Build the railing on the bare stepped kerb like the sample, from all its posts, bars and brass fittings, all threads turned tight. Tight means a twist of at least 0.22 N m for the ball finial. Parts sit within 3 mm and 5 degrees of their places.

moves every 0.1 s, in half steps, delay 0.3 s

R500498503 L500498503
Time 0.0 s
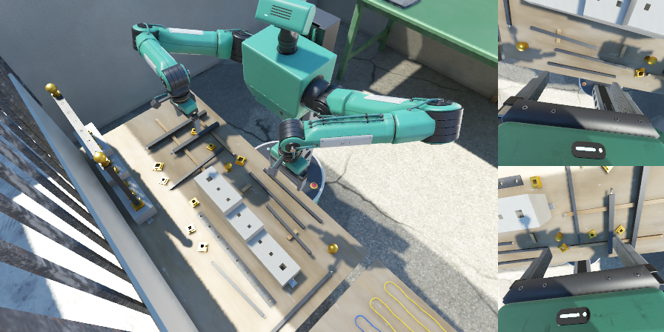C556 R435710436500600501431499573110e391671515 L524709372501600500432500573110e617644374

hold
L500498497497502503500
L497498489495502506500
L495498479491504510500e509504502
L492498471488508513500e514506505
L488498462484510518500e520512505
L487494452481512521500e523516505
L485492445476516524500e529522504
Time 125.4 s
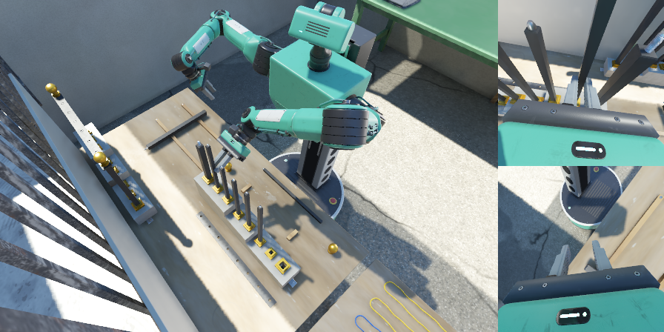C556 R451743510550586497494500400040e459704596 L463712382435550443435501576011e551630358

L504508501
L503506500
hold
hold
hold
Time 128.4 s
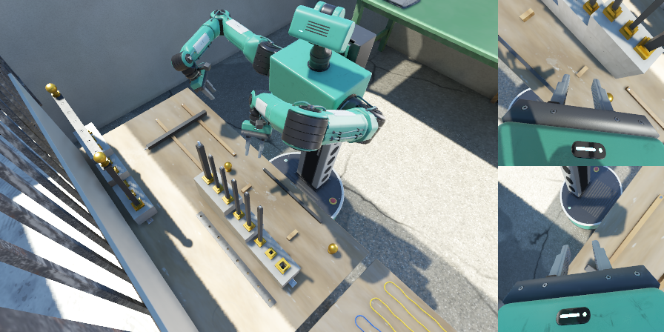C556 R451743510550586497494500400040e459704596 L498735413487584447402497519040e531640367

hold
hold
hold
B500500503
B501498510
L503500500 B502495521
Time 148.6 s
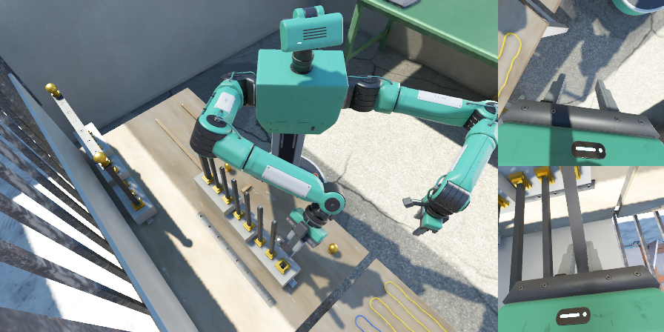C556 R519719313446571455565501424020e468656376 L637745343499600500535500594054e694690416

R497496503496500504500
R496494502487500515500
R496490502480500522500
R496488502477500525500
R496492502481500521500
R496500502489500512500
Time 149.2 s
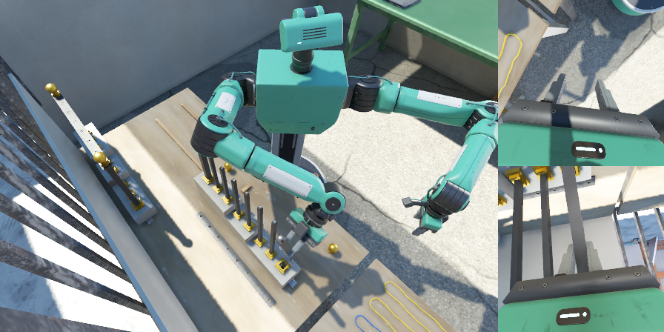C556 R519719313442566452565501424020e470655376 L637745343499600500535500594054e694690416

R496506502
R497510503e510504498
R499510504
R500506503
R500508503
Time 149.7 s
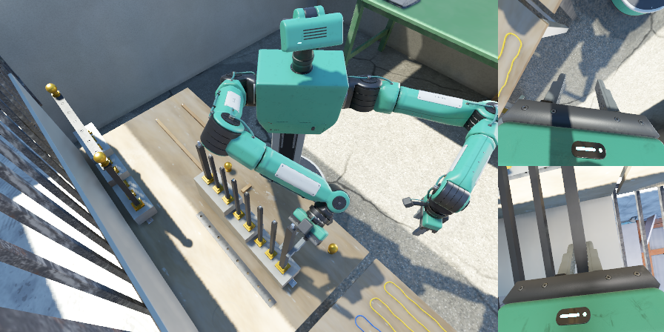C556 R518719313433550444564501424020e476654377 L637745343499600500535500594054e694690416

R497508503 L499498501
R497508503
R497508503
R499508501
R499508501
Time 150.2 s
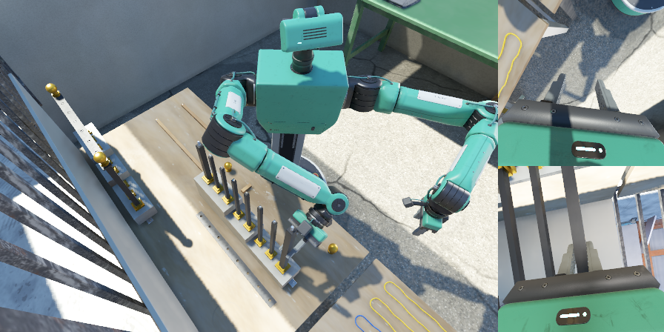C556 R518722313433550444564501424020e477655376 L637745342499600500535500594054e694690416

R497508503
R499508504
R499506504
R497502503
hold
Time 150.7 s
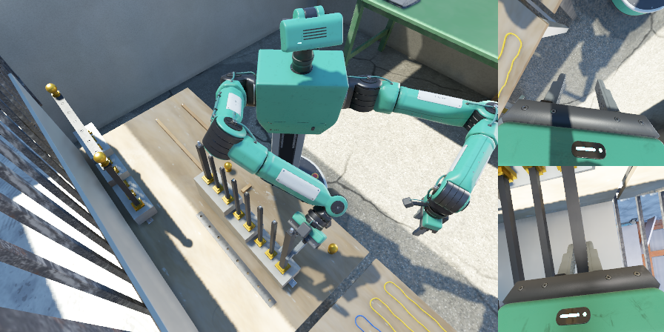C556 R518725313434550444564501424020e477657375 L637745342499600500535500594054e694690416

R497496503501500501500
hold
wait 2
R497518503
R497538503
R499542501
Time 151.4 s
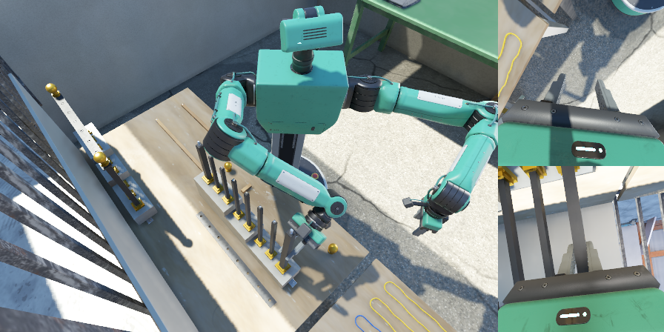C556 R518726313434550444565501424020e477658375 L637745342499600500535500594054e694690416

R499536501
R499520504
R497506506499500499524
hold
hold
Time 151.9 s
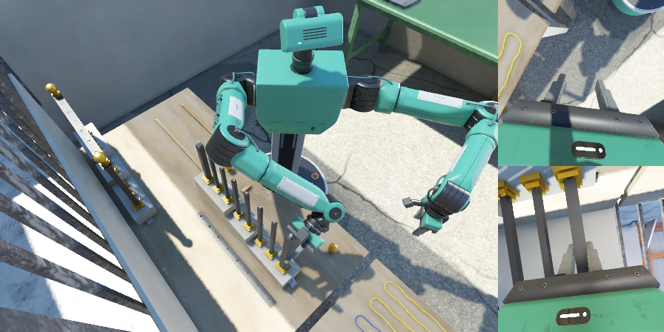C556 R518735312433550445564502423020e479663373 L637745342499600500535500594054e694690416

R499498501
R502496504
R519488520
R537478537
R540468542504498501500
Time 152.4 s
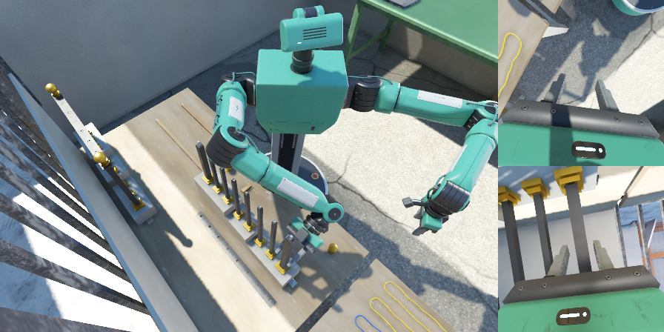C556 R518736313433550444564501423044e479663373 L637745342499600500535500594054e694690416

R529458540508496500500
R513432539514490499500e490452520
R499406540521484498524e479414541
R489388539528478496500e455408549
R480384533531474496500e431428546
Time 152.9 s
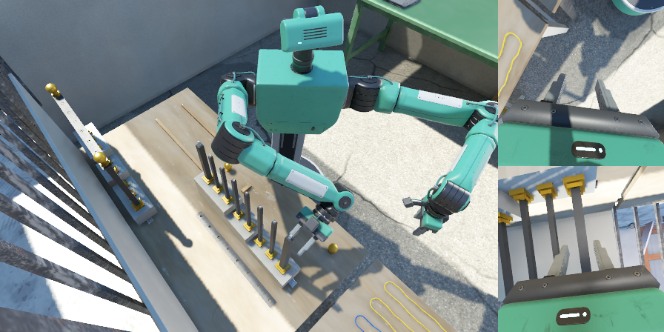C556 R526729321434552445566503425044e482659374 L637745343499600500535500594054e694690416

R468386523534468496500
R457386512536464493500
R441396503536460493500
R426408495535458494500
R412432484534458496500
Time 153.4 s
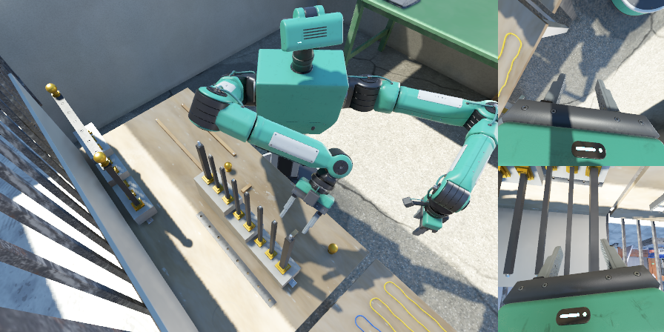C556 R523700330449568447581518445068e466638387 L637745343499600500535500594054e694690416

R400460473532458494500
R397506468531458496500
R398544469530460497500
R411576476528462499500e438560500
R426596484527464500500
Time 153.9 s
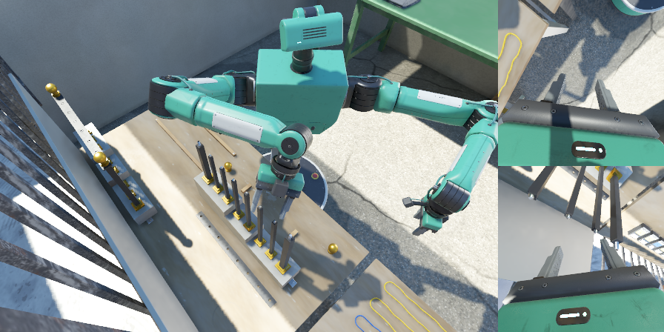C556 R502679327473587458596524488068e437639396 L637745343499600500535500594054e694690416

R442608493524468500500
R452618499523470499500
R462622506520474499500
R469624513517478499500e477560493
R477626517517480499500e483556492
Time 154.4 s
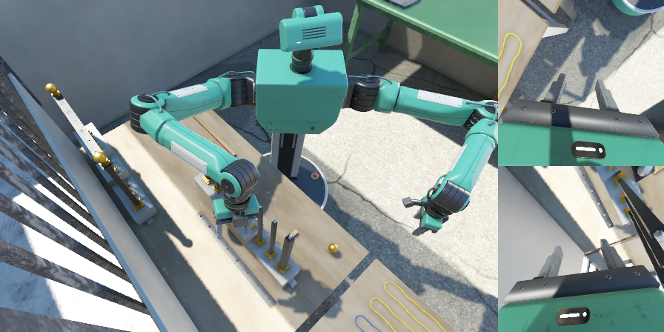C556 R479704320488597478593519532068e418660396 L637745343499600500535500594054e694690416

R484624521517480496500e487556491
R491624522515480495500
R495620523511482494500
R497610521508484494500
R498592517508486494500
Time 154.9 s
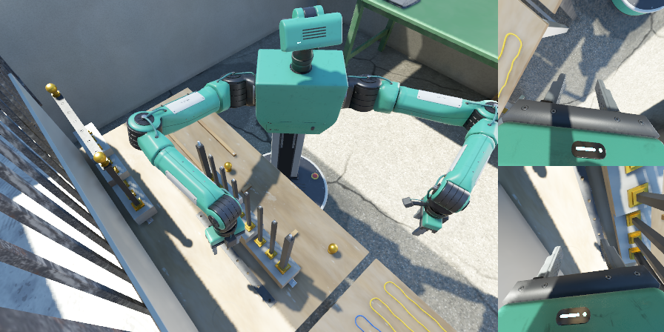C556 R473735323493599491585511551068e413673395 L637745343499600500535500594054e694690416

R499570513505490494500
R500550508503492497500
R500526506501496499500
hold
hold
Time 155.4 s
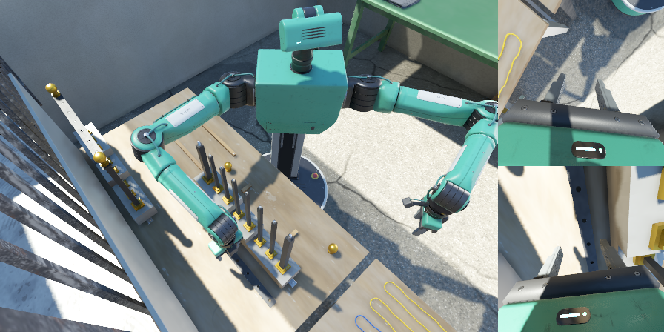C556 R472765328499600500577501564068e411689394 L637745342499600500535500594054e694690416

hold
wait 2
R500498500
hold
R501498501
hold
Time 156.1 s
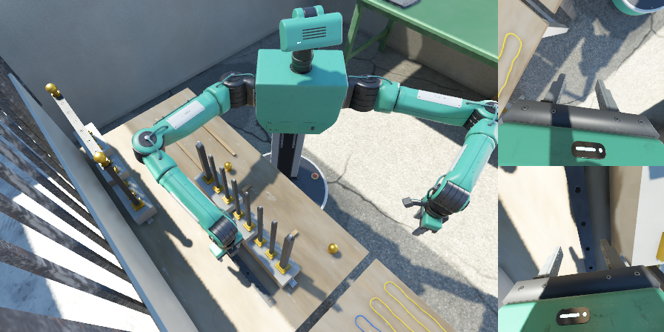C556 R472767328500600500576500565068e411689394 L637745342499600500535500594054e694690416

hold
hold
R499526501e507508493
R500552503e509522490
R500556503e508528491
R499548501e507526493
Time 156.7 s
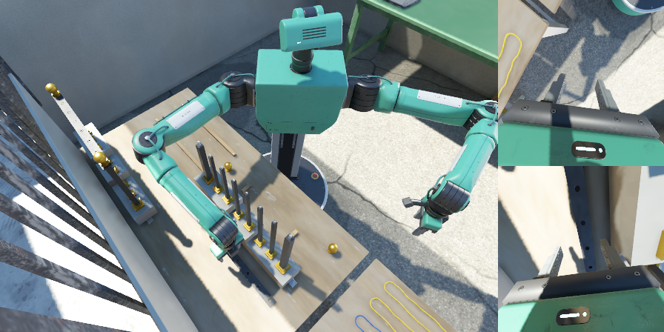C556 R473767328500600500576500565068e411689393 L637745342499600500535500594054e694690416

R499524501e505514494
R499508504e504504496 Le497496494
hold
hold
hold
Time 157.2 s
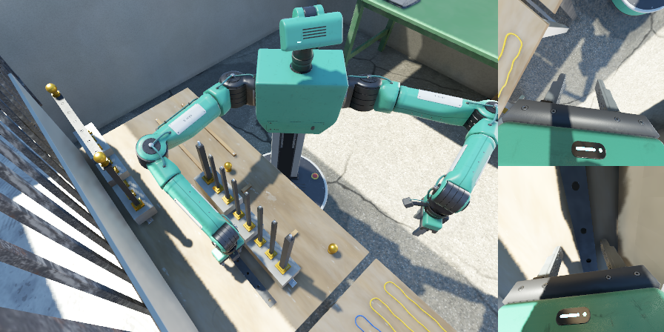C556 R473779328500600501576500565068e413694392 L637745342499600500535500594054e694689416

R499498501500500500460
R500498503500500500460
R500498503500500500460
R497498500500500500460
R497498500
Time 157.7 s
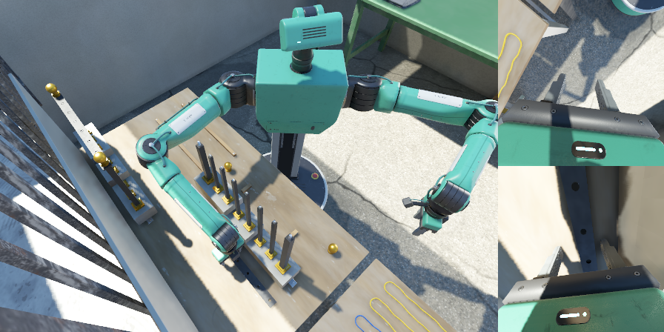C556 R473779328500600501576500565062e413694391 L637745342499600500535500594054e694689416

hold
hold
hold
R499472501
R499442501
R499418504
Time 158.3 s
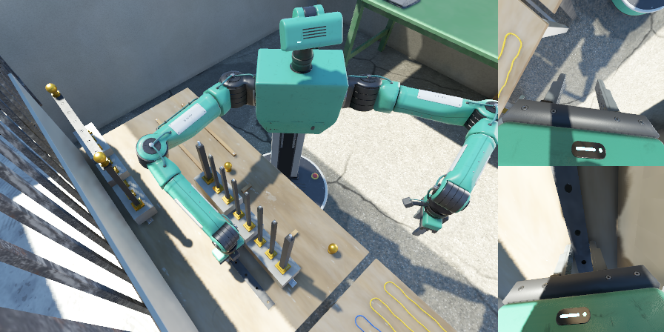C556 R473779328500600501576500565030e413694391 L637745343499600500535500594054e694689416

R498402509
R496386513
R496374516e491446519
R495372517e491446522
R495370517e495448520
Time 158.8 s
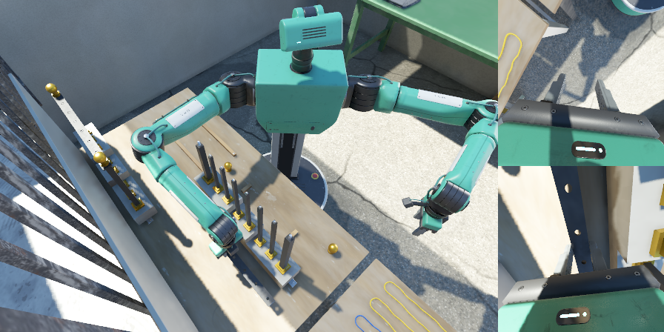C556 R472761329499600501576500565030e411688394 L637745342499600500535500594054e694689417

R495368517e499446518
R495370517e501450517
R495368517e504450517
R495370517e508450515
R494372519e510452512
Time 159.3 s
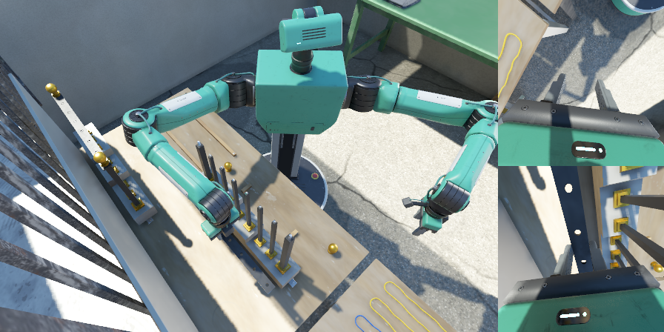C556 R471727333499600501576500565030e408673400 L637745342499600500535500594054e694690416

R494376519e513452512
R495390517
R498404514
R496426513500498500500
R496446513e510472509
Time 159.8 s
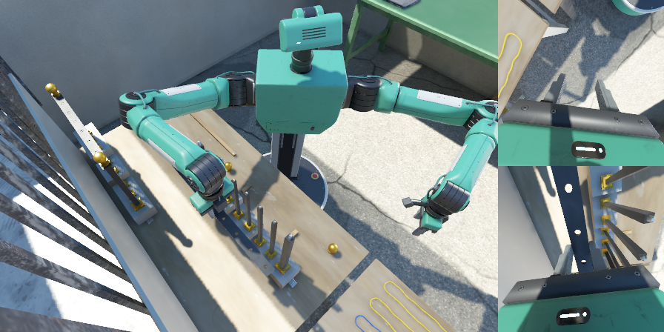C556 R470691338499600501576500565030e410657406 L637745343499600500535500594054e694690416

R498470509e507480507
Re504492501
hold
hold
hold
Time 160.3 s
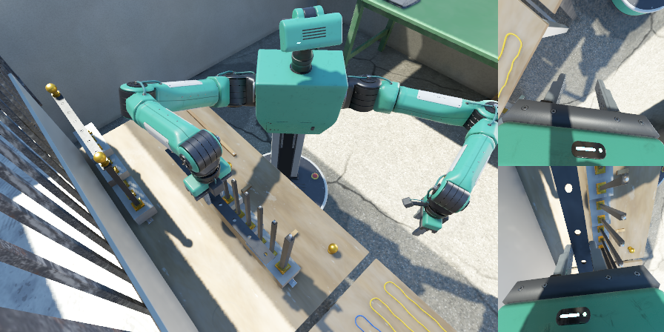C556 R469679340499600501575500566030e412651407 L637745343499600500535500594054e694690416

hold
hold
R500494506
hold
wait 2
R516496518
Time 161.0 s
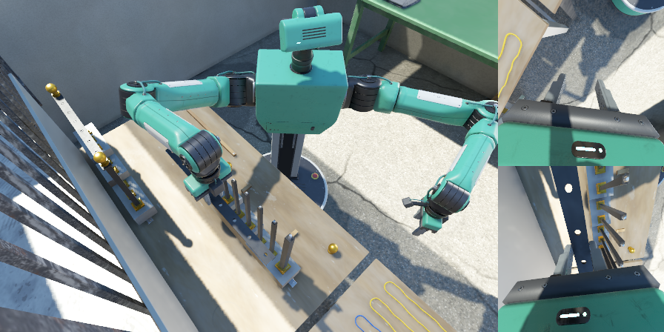C556 R469679340499600501575500566030e412651407 L637745342499600500535500594054e694690416

R536496535
R546494542
R547492543
R547494540
R543496539e511486499
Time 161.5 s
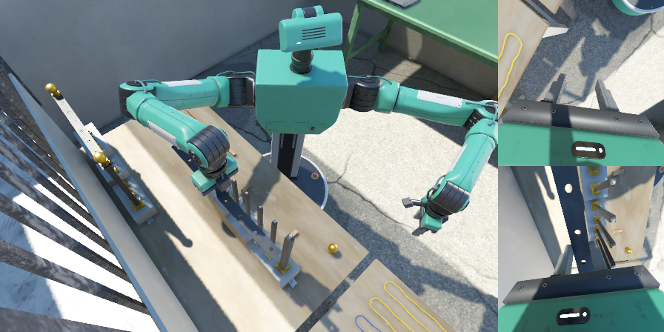C556 R474680345499600501576500566030e412651408 L637745342499600500535500594054e694690416

R533508533e506492500
R521516522e503502497
R509512511e501504496
hold
hold
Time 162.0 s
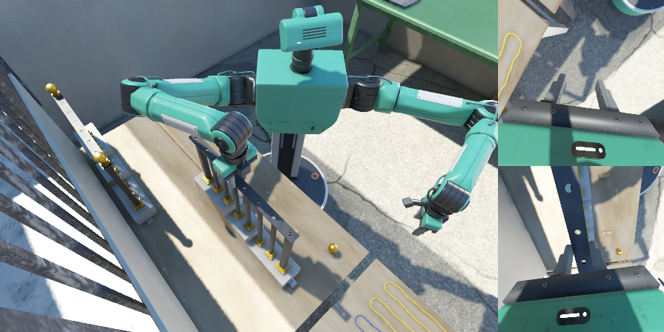C556 R486681354499600501575500566030e414648408 L637745343499600500535500594054e694690416

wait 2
R499500501
R499504501
R497506503
R497506503
R497506503
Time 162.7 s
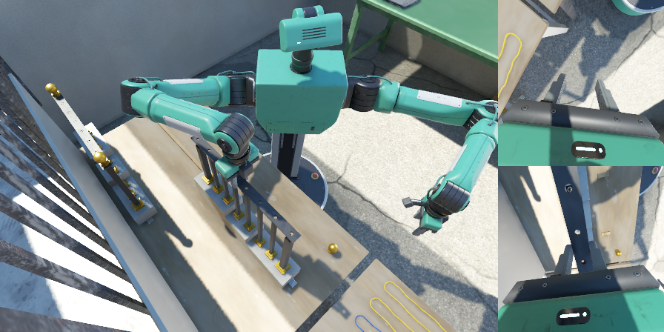C556 R486683355499600501575500566030e414648408 L637745343499600500535500594054e694690416

R499506504
R500504503
R500504503
R499506504
R497506503
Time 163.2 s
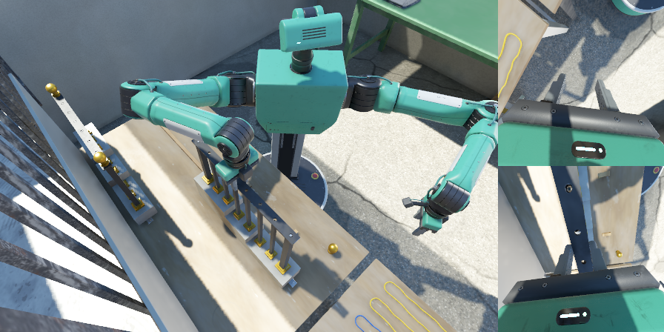C556 R486686355499600501575500566030e413650407 L637745342499600500535500594054e694690416

R497504503
R500504503
R500500503
hold
hold
